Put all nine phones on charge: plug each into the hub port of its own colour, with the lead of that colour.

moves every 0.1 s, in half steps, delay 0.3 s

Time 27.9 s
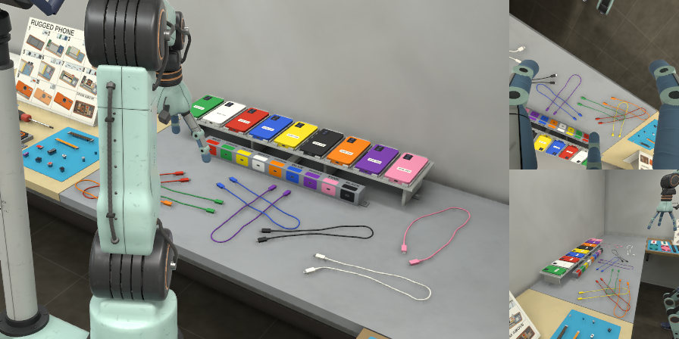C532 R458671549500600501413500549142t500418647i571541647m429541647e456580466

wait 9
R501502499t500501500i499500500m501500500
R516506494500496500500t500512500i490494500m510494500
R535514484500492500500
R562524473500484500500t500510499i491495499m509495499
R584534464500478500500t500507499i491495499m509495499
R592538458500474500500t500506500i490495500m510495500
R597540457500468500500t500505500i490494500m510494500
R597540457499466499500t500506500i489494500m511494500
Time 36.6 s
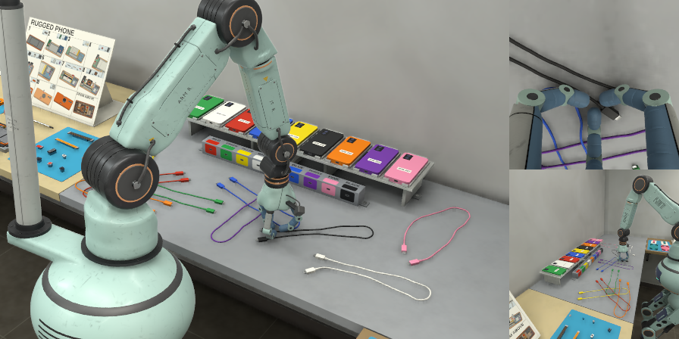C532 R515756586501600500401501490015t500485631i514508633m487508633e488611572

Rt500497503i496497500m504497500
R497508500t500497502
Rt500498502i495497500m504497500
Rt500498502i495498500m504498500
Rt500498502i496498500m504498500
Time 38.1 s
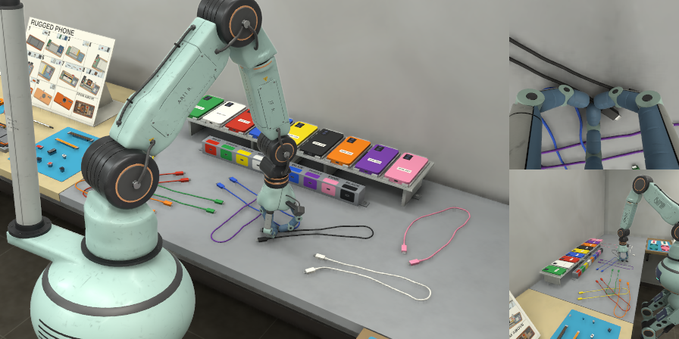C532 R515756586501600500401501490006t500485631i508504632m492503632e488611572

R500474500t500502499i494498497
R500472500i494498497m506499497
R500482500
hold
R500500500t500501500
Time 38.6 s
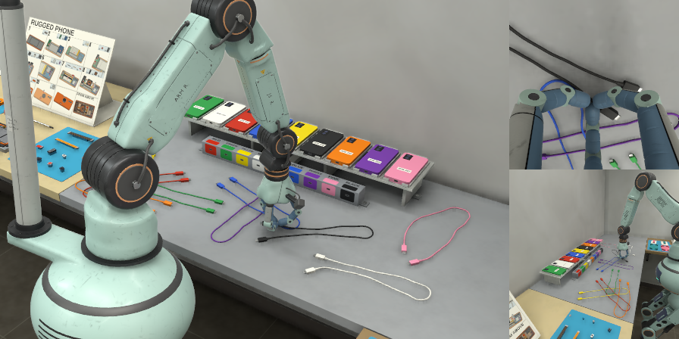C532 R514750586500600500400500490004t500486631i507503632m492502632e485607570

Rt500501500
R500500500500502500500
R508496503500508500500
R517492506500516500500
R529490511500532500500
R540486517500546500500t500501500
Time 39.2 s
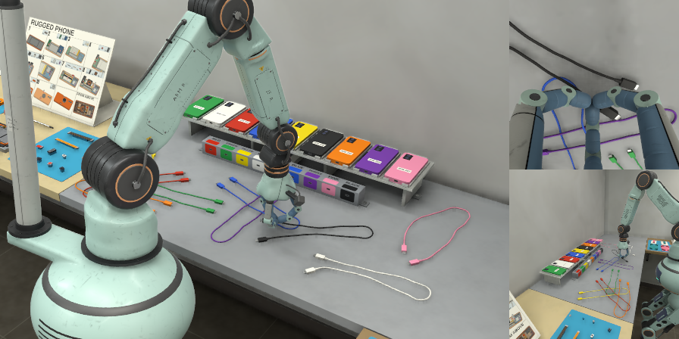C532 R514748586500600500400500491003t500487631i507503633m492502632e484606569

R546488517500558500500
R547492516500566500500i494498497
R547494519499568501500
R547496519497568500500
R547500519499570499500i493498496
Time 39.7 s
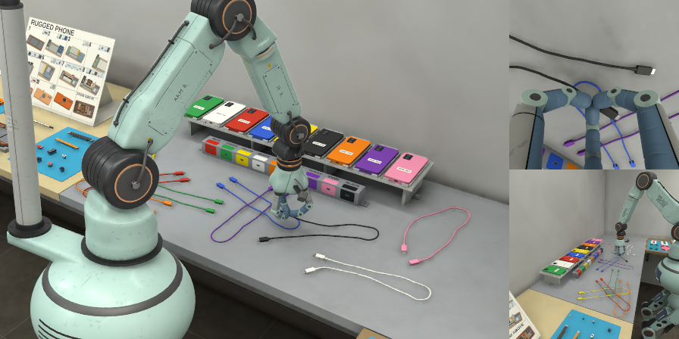C532 R523745589500600500403500526003t500488631i507503633m492502632e486607568

R547502519500570497500
R550504519499572499500t500501499
R550504519499570499500
R547504522499570499500
R546508523499570499500m507499497
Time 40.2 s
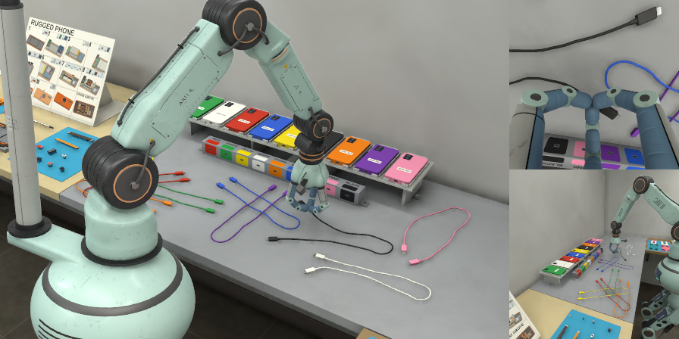C532 R536744595500600499440501580002t500488631i507502633m492502632e491612569

R543512526500570497500
R540516529500570497500
R533520530499566499500
R526522528500562500500i493498496m507499496
R518518522500548500500t500501500
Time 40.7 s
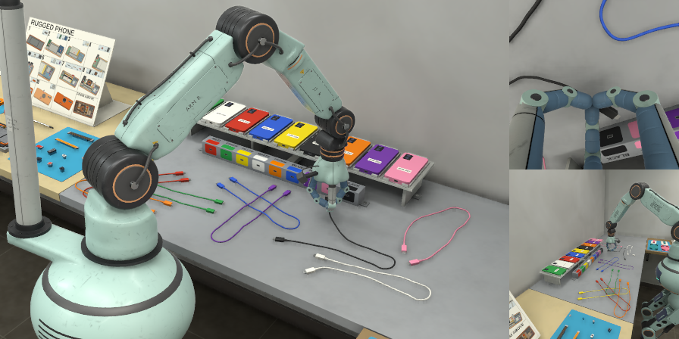C532 R550746601500600498504502600002t500488630i507502633m492501633e497621572

R509510513499530499500
R504504507500514497500
hold
hold
hold
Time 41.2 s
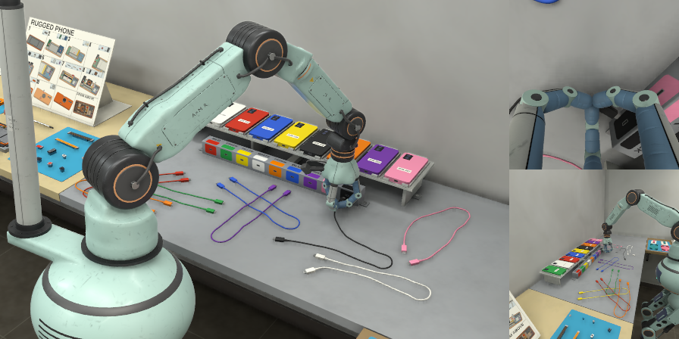C532 R556751607499600497551503586002t500489631i507502633m492501633e501629575

R504496504499500501500
R508494512
R508498512499500501500
R505502506
R506502503
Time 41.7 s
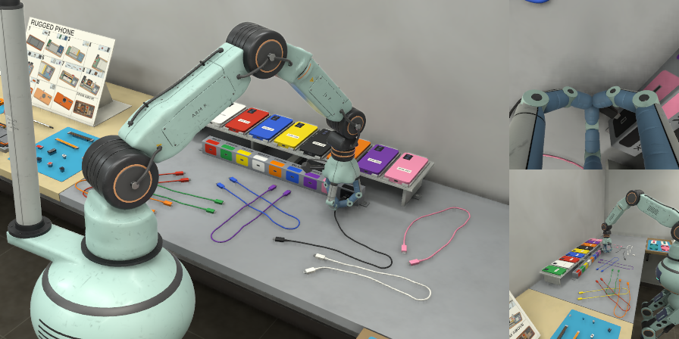C532 R556750608499600497552503585001t500489631i507502633m492501633e501630575

R506502503
R504500504
R505496506
R505494506
R507494507
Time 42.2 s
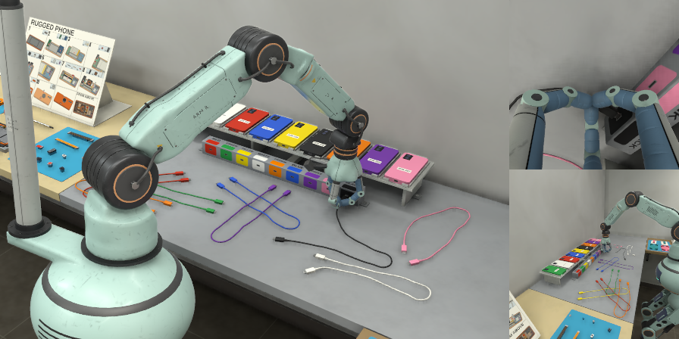C532 R558751609498600497552504585001t500489631i507501633m492500633e502632576

hold
hold
hold
R505498509
R505498512
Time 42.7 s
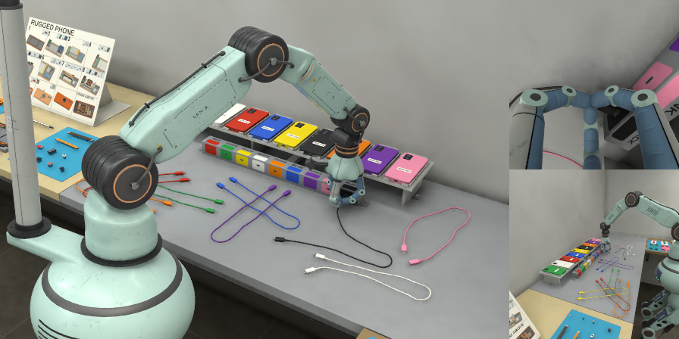C532 R558750610498600497552504585002t500488631i507499633m492499633e502632576

R507498513
R508498512
R509498513
R508498514
R508498514
hold
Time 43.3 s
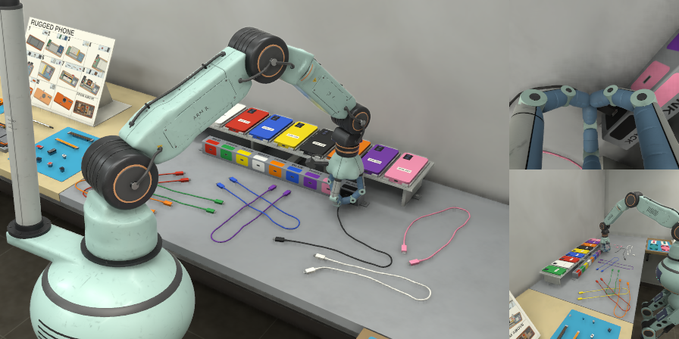C532 R559750611498600496552504585003t500487632i507498632m492498632e502633577

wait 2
R508498512
R509498513
R508498514
R507498513
hold
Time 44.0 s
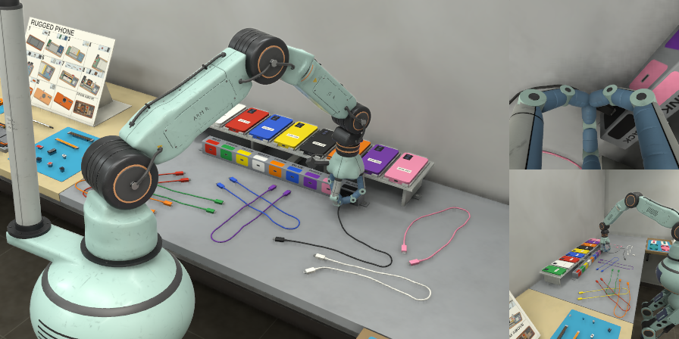C532 R559750611498600496553504585004t500486632i507497632m492497632e503634577

hold
R504498504
R500498500i493502497m507502497
R499498499t500503499i496503498m504503498
Rt500501500i502505499m499506499
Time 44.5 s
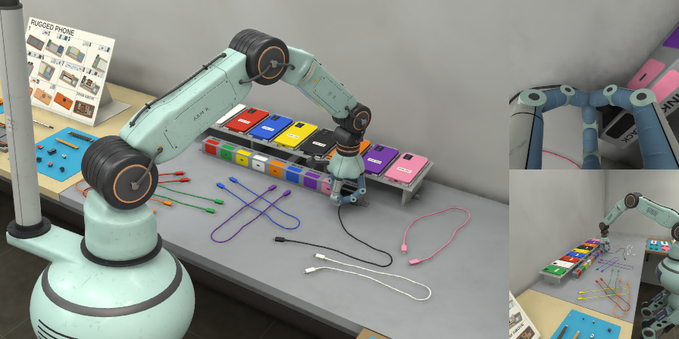C532 R559750612498600497553504585004t500486632i507498632m493497632e503634577

Rt500499501i506507500m495506500
Ri506507500m494507500
Rt500498501i505507500m495507500
Ri503506501m496507501
R501500501i501504500m499506500
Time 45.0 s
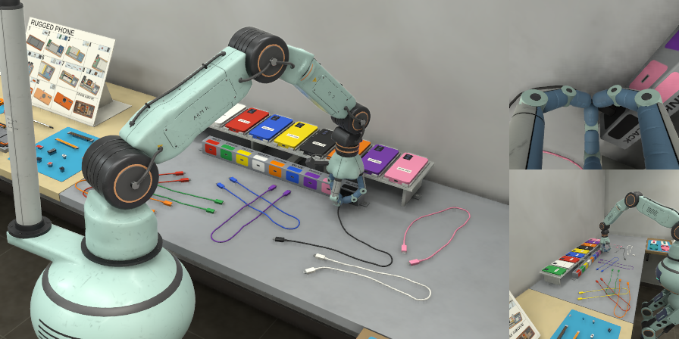C532 R559750611498600497552504585006t500487632i510502632m490501632e502633577

Ri500502501m500505501
hold
hold
R503492503
R500486503m501503501
R490478498500502500500i499500500
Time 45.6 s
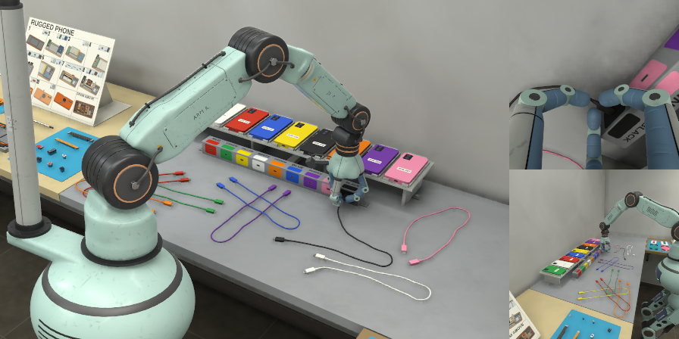C532 R559749611499600497553503585014t500486633i513508633m486508632e502633577

R476472498i499499500
R447472505500502500500m501499500
R419476518501504499500t500499500i501500500m499498500
R408484530501506499500
R409494537503506500500t500499500
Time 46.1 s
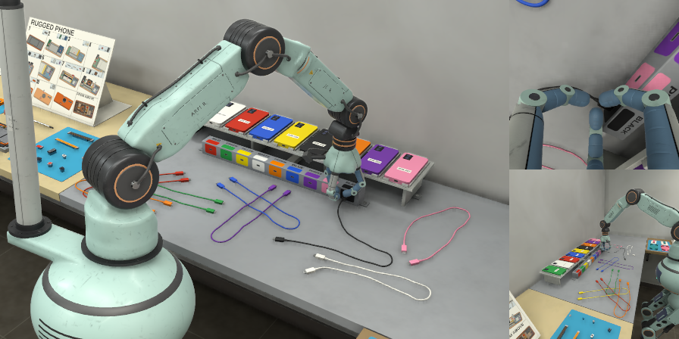C532 R555744611499600497554503584015t500485633i512508633m487511633e500628576

R415500538503506500500
R422500534501506501500
R441500527501506501500
R464500517
R484500506
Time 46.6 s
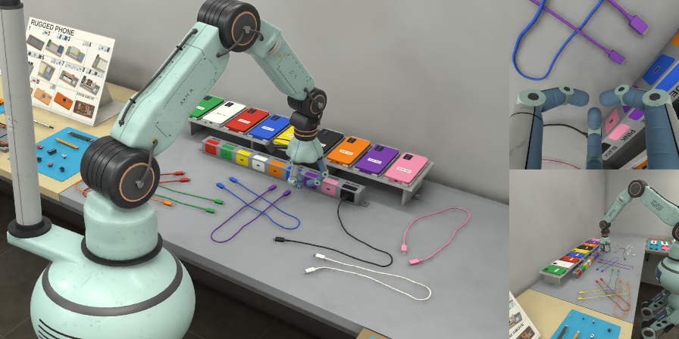C532 R531742620500600499558500581016t500484633i513508633m486508633e487617579

hold
hold
hold
hold
R490522501
R480546505501502499500
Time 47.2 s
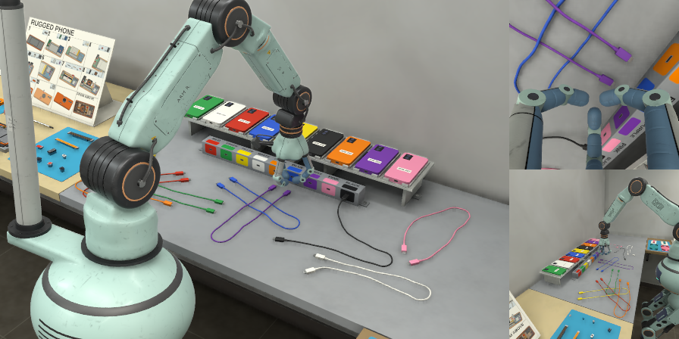C532 R524742623499600500560500580016t500484633i513508633m486508633e483615581

R481558503
R487556501499502499500
R493542501
R499526501
R500518497i503501503
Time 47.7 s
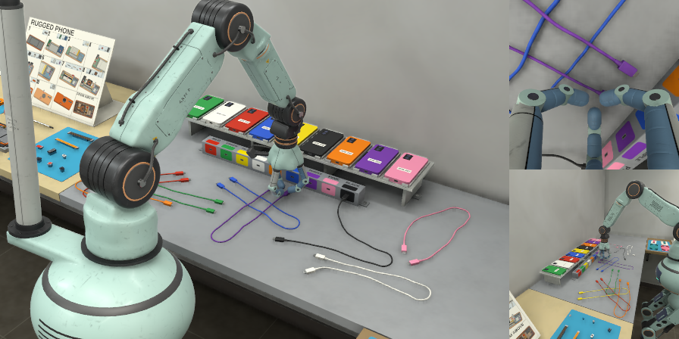C532 R521752624500600500561500579016t500484633i513508633m486508633e484619584

R500514497t500505500i501500505m505497499
hold
Rt500498502i498499502m504497500
Rt500496502i496498500m504497500
Ri496498500m504497500
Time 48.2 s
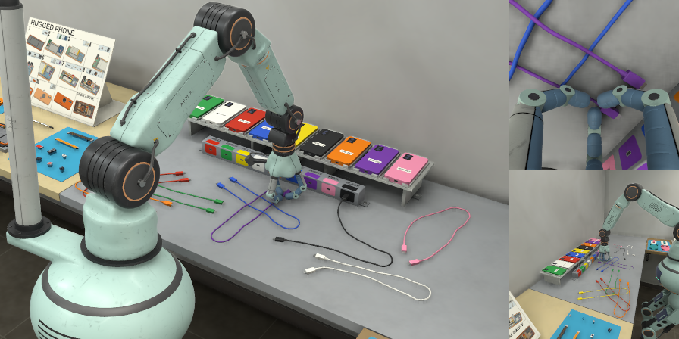C532 R520755624500600500561500579013t500486631i512506630m487508633e485622587

Ri496498501
Ri500501500m500501500
Rt500501501i496499497m504498497
Rt500502501
hold
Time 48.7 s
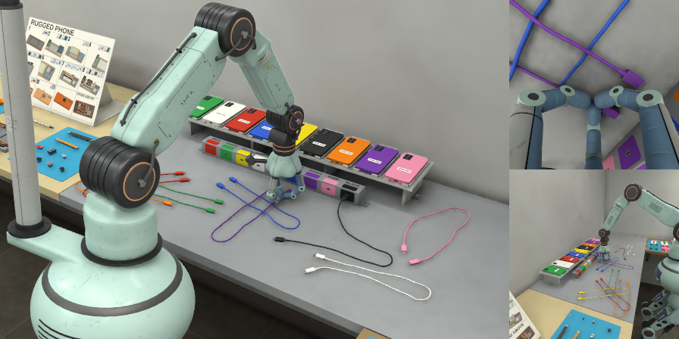C532 R520756624500600500561500579005t500486630i509504632m493503632e485623587

R501506499i496498498
R501498499
R500490500
R500484500i496498498
R500476500i495498498m505498498
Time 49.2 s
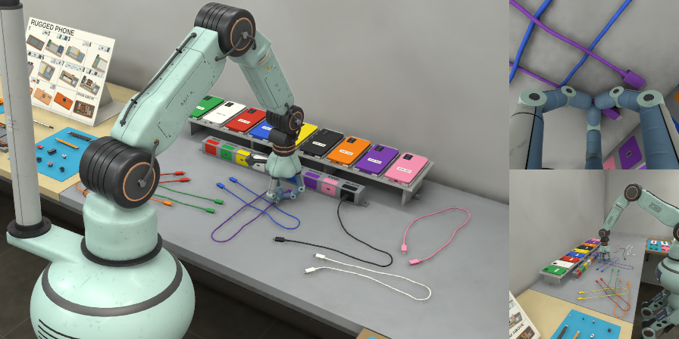C532 R520756624500600500561500579004t500487630i508505632m493503632e485623587

R501472499
R501472499t500502499
R501482501
hold
R500500500i494498497m506499497
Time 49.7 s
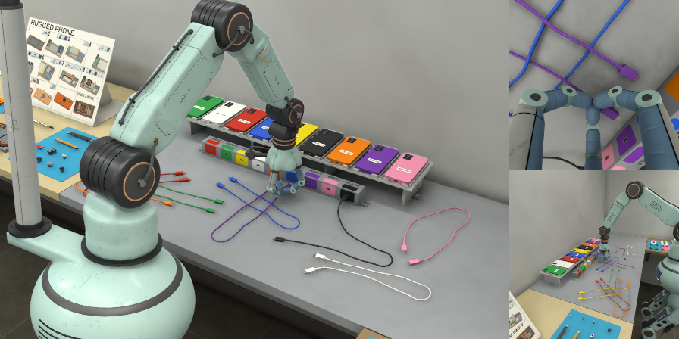C532 R520750624500600500561500579003t500488631i508503632m493502632e483619585

Rt500501500
hold
Rt500502500
R516498494500496500500
R542496480497490500500m506499496
R553504484494486503500
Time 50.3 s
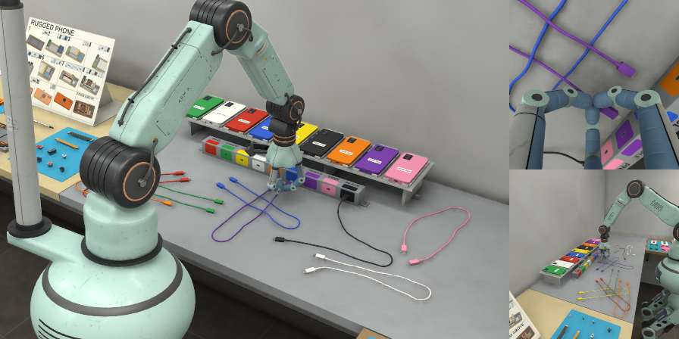C532 R520748624500600500561500579002t500489631i508503633m493502633e483618584

R550518501493484501500
R535520511494488500500
R517510506497494500500
hold
hold
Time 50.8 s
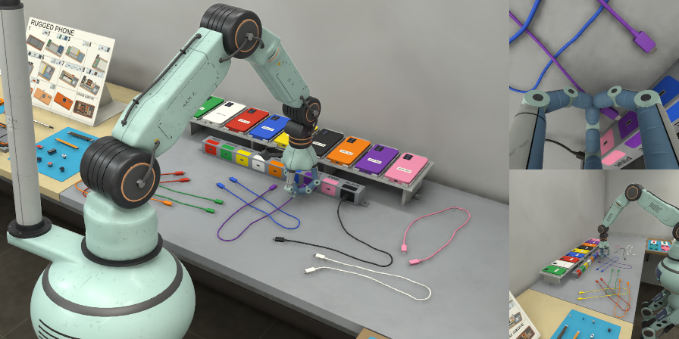C532 R531750622500600496552504585001t500489631i508503633m493502633e488622584

hold
hold
R504498510
R506498519501500499500
R505500514
R507502507
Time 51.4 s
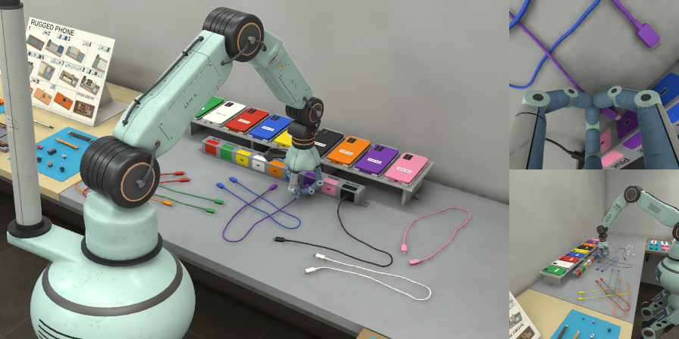C532 R532751622500600495551504586001t500490631i508503633m493502633e489625585

R506502503
R504502504
R504498504
R505496506
R507494507
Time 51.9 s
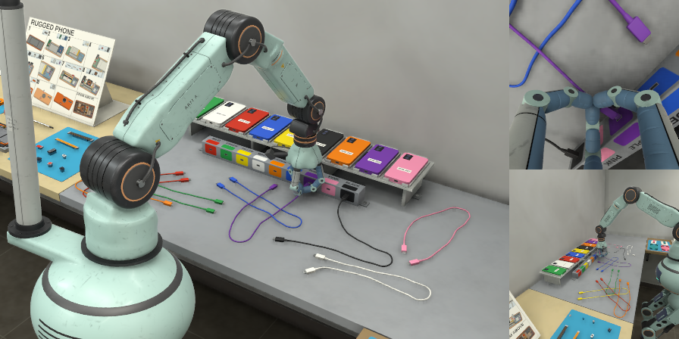C532 R534751625500600495551504586001t500490631i508503633m493502633e490626586

R508494509
R507494507i494500497
hold
R504498507
hold
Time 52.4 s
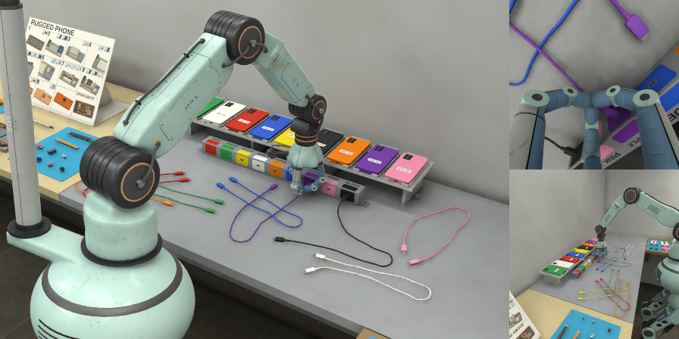C532 R535750626500600495551504586002t500488632i508501632m493500632e490627586

R504498507
R505498509
R508496512
R508496512
R509498513t500504498m507501497
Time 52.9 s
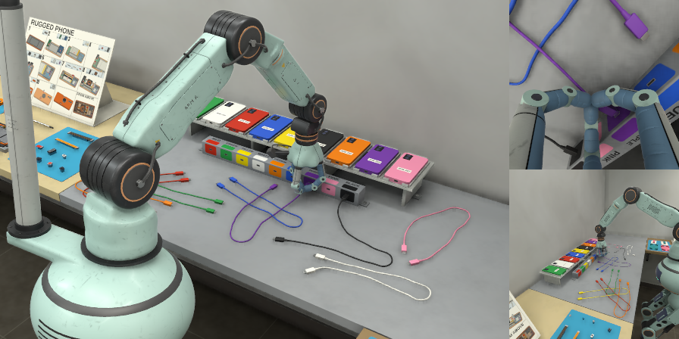C532 R535750626500600495551504586002t500488632i508500633m493500632e490627586

R511500515
R509498516
hold
hold
hold
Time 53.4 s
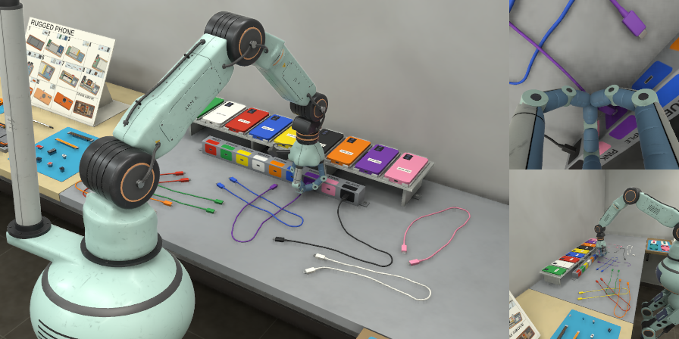C532 R535750626500600495551504586003t500487633i508499632m493498632e490628586

R509500510
R511500512
R509498513
hold
hold
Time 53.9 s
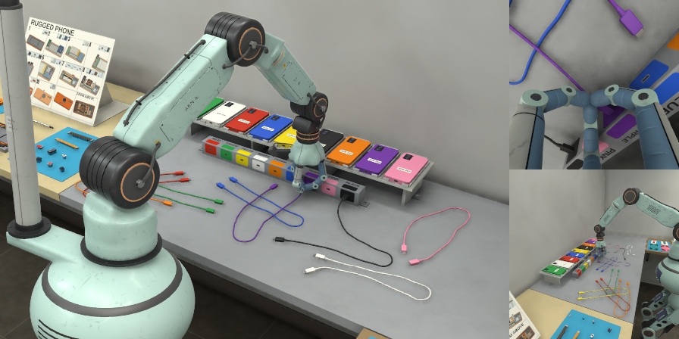C532 R536750627500600495551504586003t500487633i508499633m493498633e490628586

R505498506
R503498500i493502497m507502497
R501498499t500504498i496503498m503502498
Rt500501499i501504499m497505499
Rt500499500i504506500m494507500
Rt500498500i505506500m494507500
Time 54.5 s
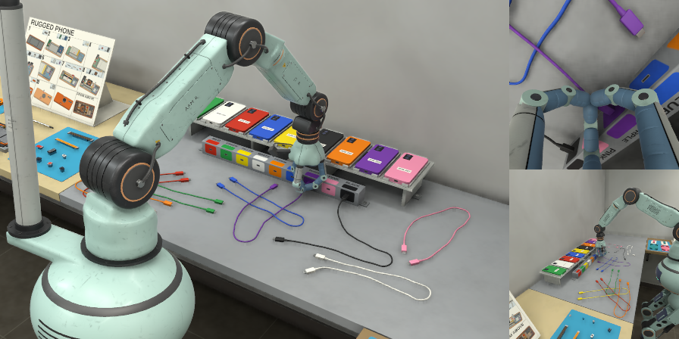C532 R536750627500600495551504586003t500487633i508499633m494499633e490627586

Ri504506500m495507501
Ri503506501m497506501
Ri501506501m497506501
Ri500505500m497507501
Rm497507502
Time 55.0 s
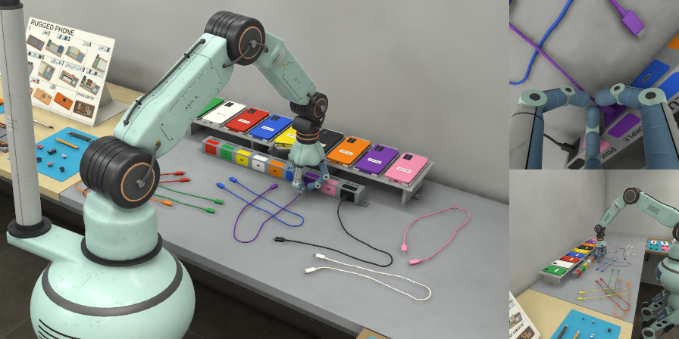C532 R536749627500600496551504586011t500486633i513504632m488504632e490627586

Ri499502500
Rm498507503
Ri499501500
Ri498500500
R504494504m498507503
R497486506501500501500i498499500
R460472507501506501500
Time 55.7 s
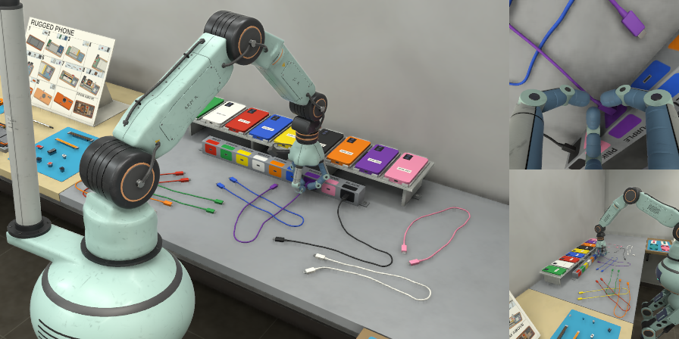C532 R535750627501600496551503586014t500485633i514509633m487506632e490627586

R419462509503514500500t500499500i501499500m498506501
R403468516504518499500m499499499
R416482523506520500500m500496498
R451494518
R487498507501504501500m501497499
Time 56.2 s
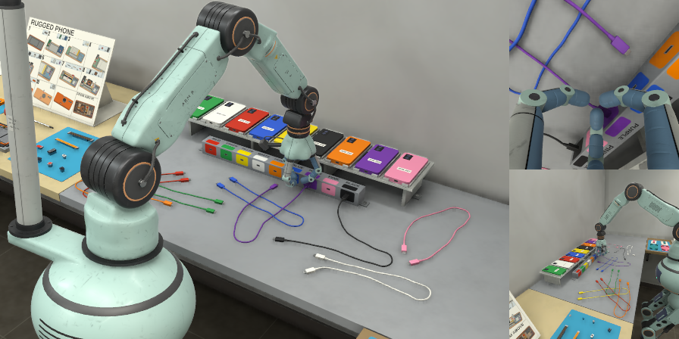C532 R527744628500600498556502583017t500485633i512509633m486513635e484620585

hold
R500500500
R499504501
R490524504
R481544503499502501500
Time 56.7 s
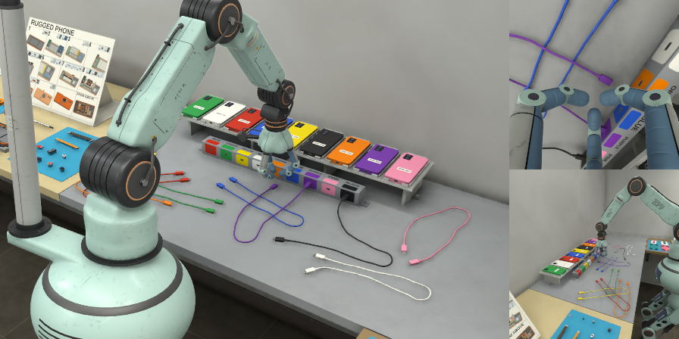C532 R515742632500600500564499577016t500484633i514508633m486509633e478615585

R481556503
R489554502500502500500
R494542500
R497526500
R499518499
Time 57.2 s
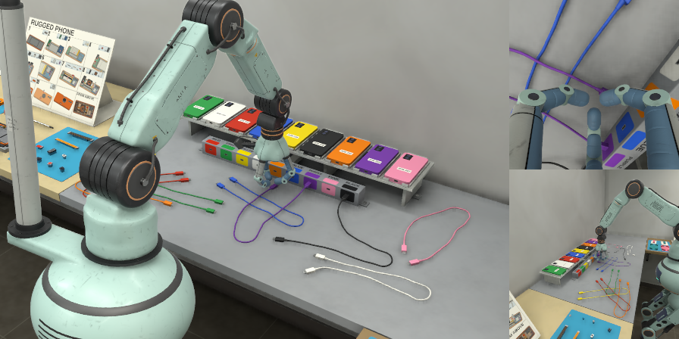C532 R512750632499600500564501576016t500484633i514508633m486508633e479620589

Rt500504500i500500504m504497500
Rt500497502i497498501m504498500
Rt500497502i496498500m504498500
Ri496498500m504498500
Ri496498500m504498500
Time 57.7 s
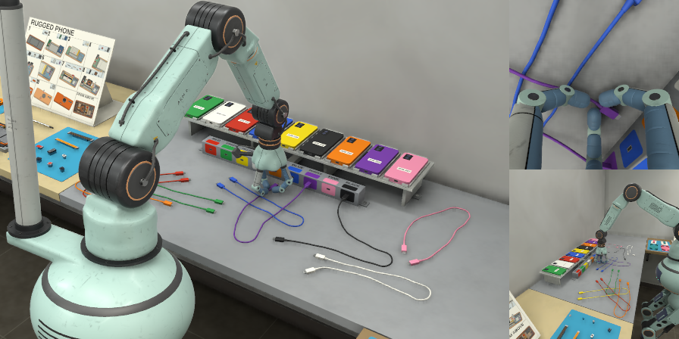C532 R511756632500600500565500576014t500486631i513508632m487508632e480623591

Ri496498500
Ri496498500m504498500
Ri500501501m504499501
Rm504499500
Rt500502501i495498497m505499497
